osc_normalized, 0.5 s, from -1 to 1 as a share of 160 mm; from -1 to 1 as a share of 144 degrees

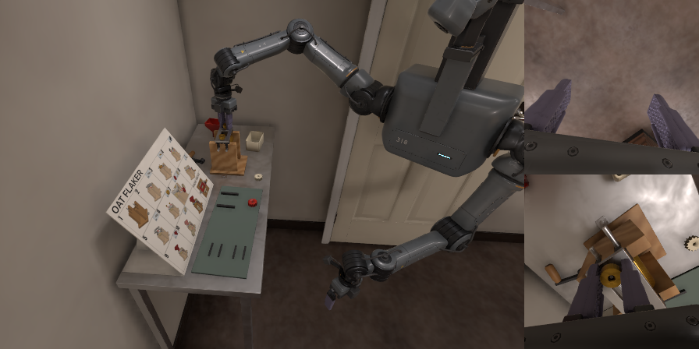R 332 -704 1031, 0 0 -100, -22 97 0, 25. L 461 -9 655, 2 -4 -100, -95 30 -3, 94. Base. Camera 1025 130 1623, -58 -52 -63, -67 74 0

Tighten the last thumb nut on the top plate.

[0.000, 0.000, 0.000, 0.000, 0.000, 0.000, 0.75, 0.000, 0.000, 0.000, 0.000, 0.000, 0.000, -1.00, 0.000, 0.000, 0.000]
